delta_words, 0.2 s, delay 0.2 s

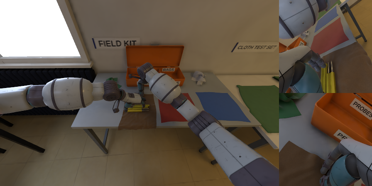R 13 605 582, -1 92 -39, -1 39 92, 5, tips 22 45 153, 30 71 154, 6 71 155. L -33 569 425, -1 98 17, -94 5 -33, 104, tips 21 4 153, 30 -120 155, 6 -120 155. Base. Head 0 45. Camera 1449, 0 71 71, 100 0 0

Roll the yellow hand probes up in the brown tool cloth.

R down 3 tipaway 0 open 3t500500499i500506502m500500500 L right 3 away 11 tipaway 1 cw 2 close 1t500500500i500500500m500500500 B500500500
